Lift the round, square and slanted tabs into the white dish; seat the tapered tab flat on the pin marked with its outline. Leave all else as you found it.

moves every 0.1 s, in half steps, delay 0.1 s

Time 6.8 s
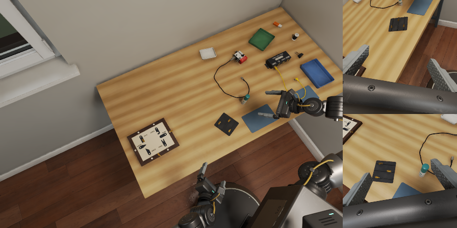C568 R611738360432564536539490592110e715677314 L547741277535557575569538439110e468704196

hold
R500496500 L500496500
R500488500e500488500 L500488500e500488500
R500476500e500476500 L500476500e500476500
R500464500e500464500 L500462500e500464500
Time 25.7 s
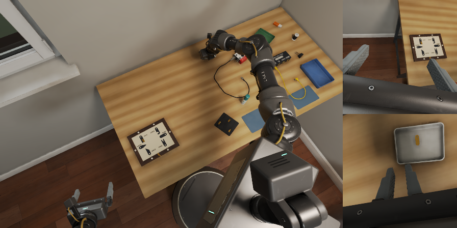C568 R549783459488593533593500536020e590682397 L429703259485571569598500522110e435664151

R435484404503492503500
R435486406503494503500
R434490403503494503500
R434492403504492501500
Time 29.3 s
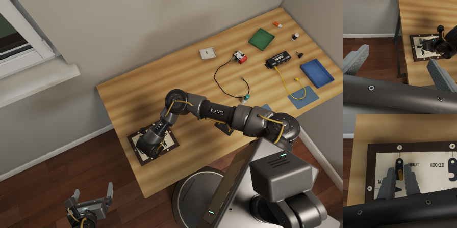C568 R458789326462582543575500566015e508697342 L429703259485571569598500522110e435664151

R500510500
hold
hold
R502506501500500500492
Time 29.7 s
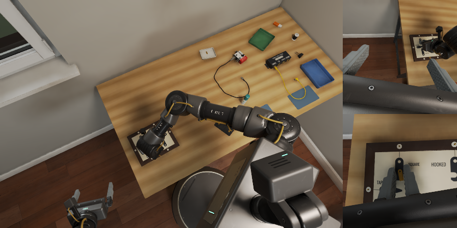C568 R458790326462582543575500566015e508698341 L430703258485571569598500522110e435664151

hold
hold
hold
hold
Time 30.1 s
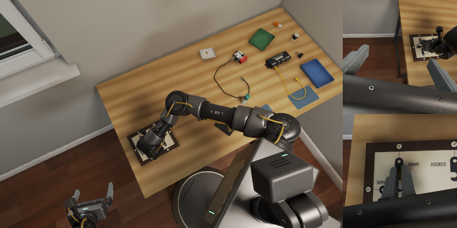C568 R458790326462581544575500566007e508698341 L430703258485571569598500522110e435664151

R500506506499504497500
R500506513499508497500
R500506519500510500500
R501506528500510500500
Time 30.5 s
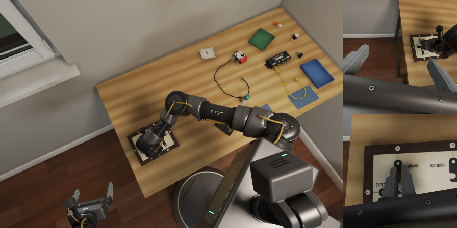C568 R458790328464582545577500563007e508698341 L429703258485571569598500522110e435664151

R500506538498510499500
R500506544498510499500
R498506548500510500500
R498506548500510500500e505492516
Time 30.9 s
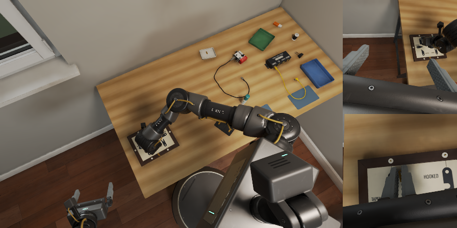C568 R457790335466582547581500558007e509698344 L429703258485571569598500522110e435664151

R499506542499510497500e504492514
R499504534499510497500
R500504525500510500500
R500504519500508500500
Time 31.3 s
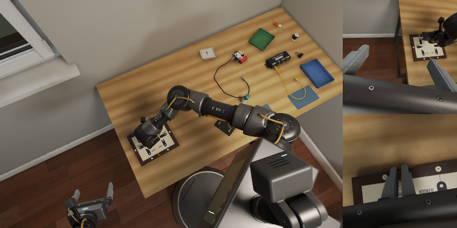C568 R457790343470582549585500552007e510697346 L429703258485571569598500522110e435665151

R501504511500506500500
R501502504500502500504
hold
hold
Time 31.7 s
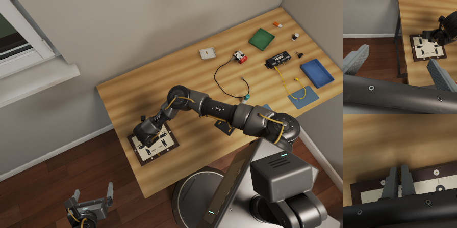C568 R457790345471582550587500549007e510697346 L429703259485571569598500522110e435665151

hold
hold
hold
hold
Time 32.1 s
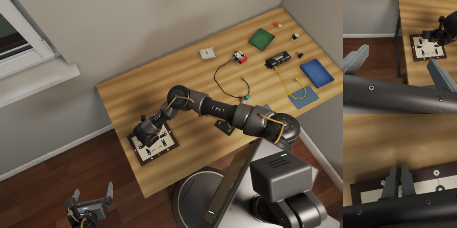C568 R457790345471582550587500550008e510697346 L429703259485571569598500522110e435665151

hold
R500500500500500500507
R500498500
R499494502
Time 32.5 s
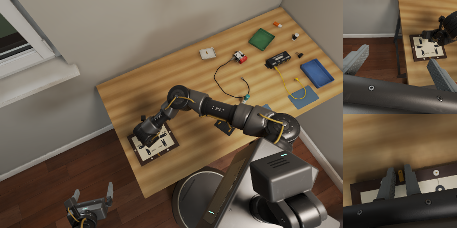C568 R457790345471582550587500550018e510697346 L429703259485571569598500522110e435665151

R496494505
R495494509
hold
hold
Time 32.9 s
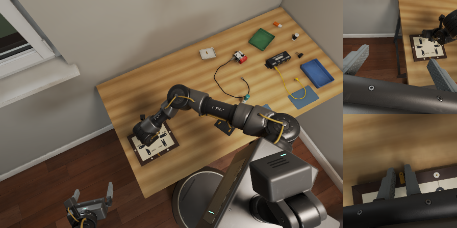C568 R456789346471582550587500550018e510696347 L429703259485571569598500522110e435665151

hold
R500504500500500500496
R502508501
R502510501
R499512502
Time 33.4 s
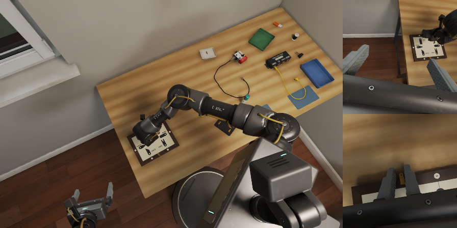C568 R456790346471582550587500550014e510696347 L429703259485571569598500522110e435665151

hold
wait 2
R500500500500500500493
hold
hold
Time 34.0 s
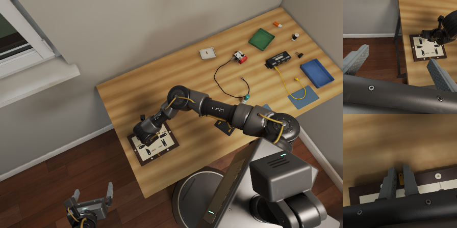C568 R456792346471582550587500549014e510698346 L429703259485571569598500522110e435665151

hold
hold
hold
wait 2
R502496501
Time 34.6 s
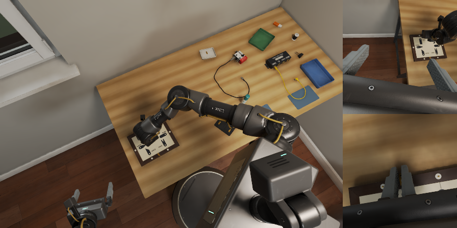C568 R456792346471582550587500550007e510698346 L429703259485571569598500522110e435665151

R502492501
R500484500
R500478500
R500478500
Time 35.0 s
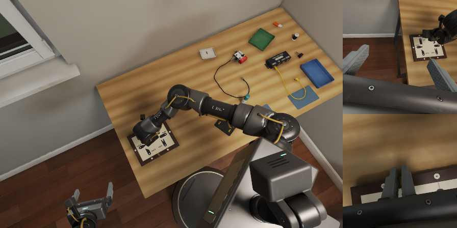C568 R456789346471582550587500550007e510697347 L429703259485571569598500522110e435665151

hold
hold
hold
R519482525502500501500
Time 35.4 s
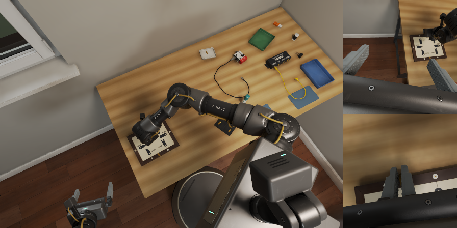C568 R456787346471582550587500550007e510695348 L429703259485571569598500522110e435665151

R540464551
R557460576502498501500
R566472586502498501500
R570480593e565468588
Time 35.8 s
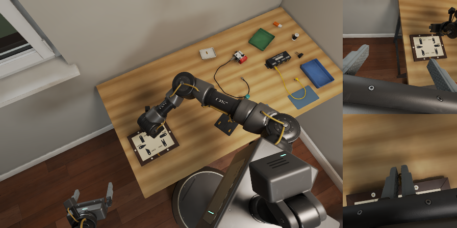C568 R464781357471581551586500550007e515691358 L429703258485571569598500522110e435665151

R570484593502498501500e573470584
R570486593e581472580
R572490592502498501500e587474578
R570492591501498503500e592474571
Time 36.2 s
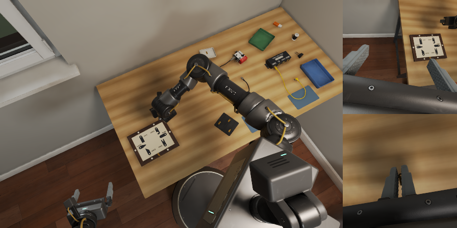C568 R479778375470580552586500551007e530685375 L429703259485571569598500522110e435664151

R572494592
R572494594502498501500
R570494591504498501500e611490552
R570496591e619498547
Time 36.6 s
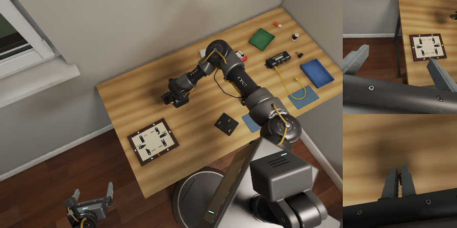C568 R493777394468579552585500552007e549680388 L429703259485571569598500522110e435664151

R570498593e619502536
R570498593501498503500e625504530
R570500591
R572500594503498503500
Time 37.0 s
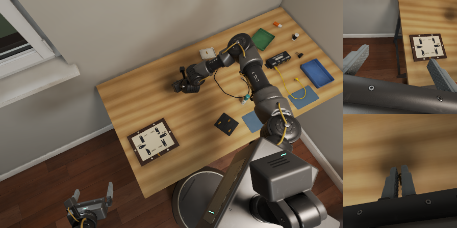C568 R507777413467578553585500553007e573680396 L429703259485571569598500522110e435665151

R570500591
R572502592504498501500e589506500
R570504591
R572506594501498503500
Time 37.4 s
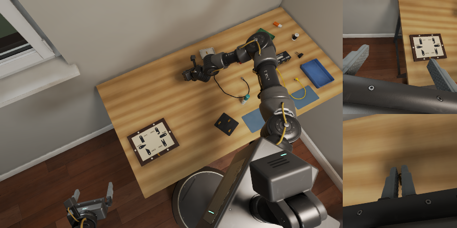C568 R521777431466577554584499554007e592680397 L429703259485571569598500522110e435664151

R570506593501498503500
R572508594503498503500
R568510591
R570512591504498501500
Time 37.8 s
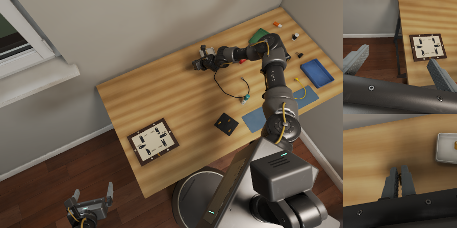C568 R535779450464575555584500555007e603681396 L429703259485571569598500522110e435664151

R567514588
R565518583502498501500
R556522572502498501500
R543526555
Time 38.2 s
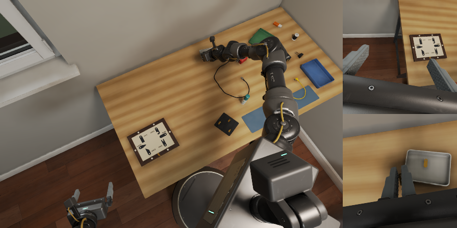C568 R549782468463575555583500556007e605685395 L429703259485571569598500522110e435664151

R529528539502500501500
R516518522
hold
R502500501
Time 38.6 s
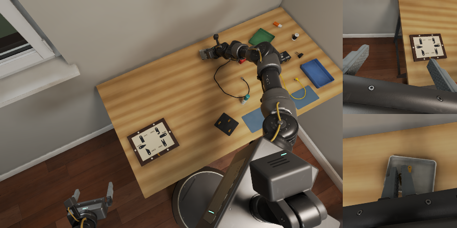C568 R554786475462574556582500557007e601691395 L429703259485571569598500522110e435664151

hold
hold
R498516499
R498528499
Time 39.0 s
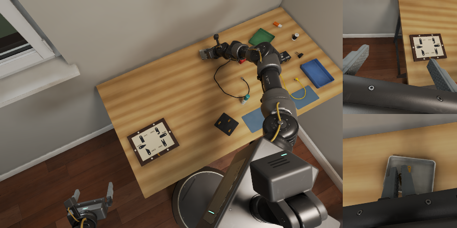C568 R554787475462574556583499556007e601692394 L429703259485571569598500522110e435664151

R498530499
R502520501
R501512498
R502506501499500502508
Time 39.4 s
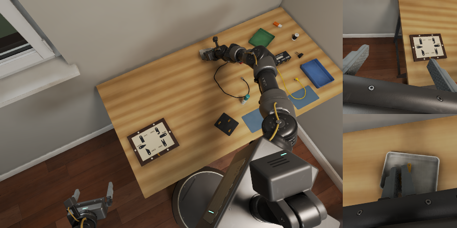C568 R554792475462574556582500557007e598696394 L429703259485571569598500522110e435664151

hold
R500500500
hold
hold
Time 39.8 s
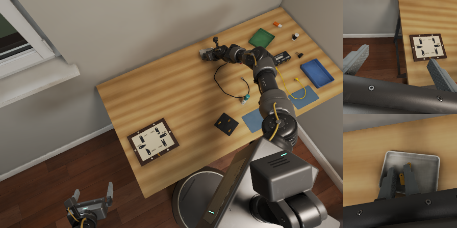C568 R554792475462574555582501557015e598697393 L429703259485571569598500522110e435664151

hold
R492480485500500500504
R484462465
R473454436499498497500
R464458412
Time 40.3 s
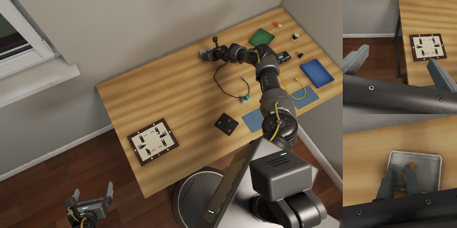C568 R553789472462574556583500556019e601692394 L429703259485571569598500522110e435664151

R456464399496498499500
R453472395496498499500
R450480392
R451484390496498499500e501482503
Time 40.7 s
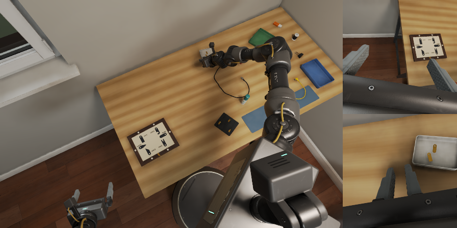C568 R545781453462575554582500557019e610683395 L429703259485571569598500522110e435664151

R453486391496498499500e492486504
R451488390497498497500
R451492390497498497500
R450492392
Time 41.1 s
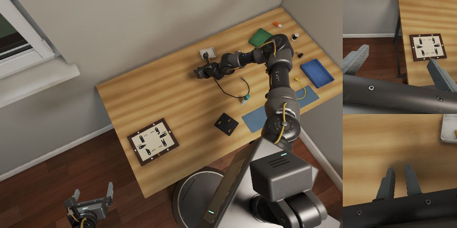C568 R535778431463577552581500558019e609681395 L429703259485571569598500522110e435664151

R453496391496498499500
R451496388496498499500
R453498391497498497500e422512505
R451498390e402514503
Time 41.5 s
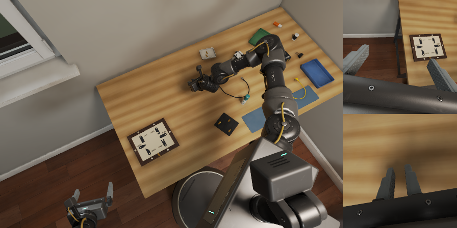C568 R525777409463578550581500559019e601683396 L429703259485571569598500522110e435664151

R451498390497498497500e389518498
R451500390e369524487
R453502391497500497500e345528471
R453502391497500497500e328524454
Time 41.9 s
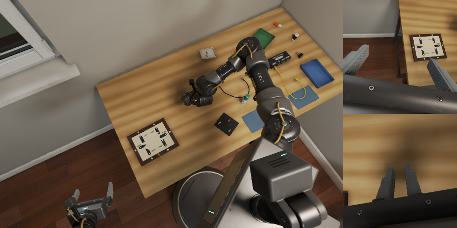C568 R516776387463579548580500561019e580687396 L429703259485571569598500522110e435664151

R451504390e306506432
R450504392499500497500e297486408
R450504392499500497500e303472384
R452506393499500496500e321466367
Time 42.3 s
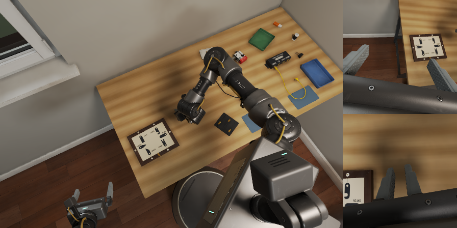C568 R506777365463581546579501562019e544688384 L429703259485571569598500522110e435664151

R453506395499500496500e349462360
R454508392499500496500e371464353
R454510392499500497500e395466350
R454512392499500497500e419476360
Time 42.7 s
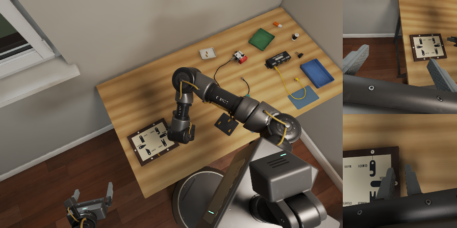C568 R496778343464582545578500562019e513682357 L429703259485571569598500522110e435664151

R454514393497498497500e449496381
R456518394
R459522404497498497500
R465524416
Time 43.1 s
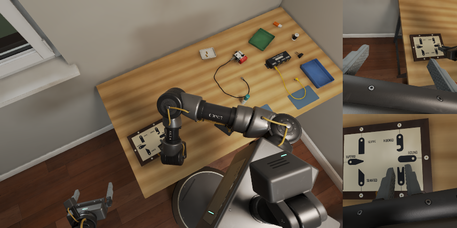C568 R487781322465583544578500563019e500680332 L429703258485571569598500522110e435664151

R473526436
R480528453e498534468
R489520475e503528492
Re502512501
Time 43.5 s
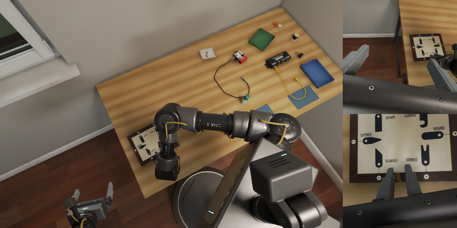C568 R481787308466584543578499563019e498687320 L429703258485571569598500522110e435664151

hold
hold
R500500500498500499500
hold
